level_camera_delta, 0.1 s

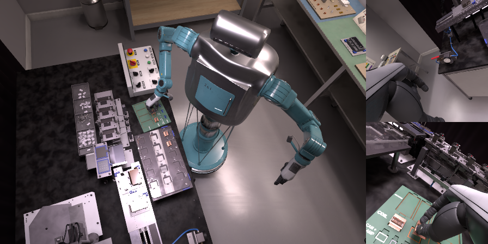R -109 1401 770, 8 98 -20, -93 0 -38, 0, tips 15 37 124, 16 56 126, 7 44 68. L 510 1079 271, 0 100 0, 58 0 82, 39, tips 15 -10 124, 15 -84 125, 6 -44 74. Base. Camera 1634, 5 89 44, 100 -6 0

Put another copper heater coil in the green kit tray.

R501511500496501499500t501504499i501496499m500500499 L500500500500500500501t499501500i500501500m500500500 B500500500
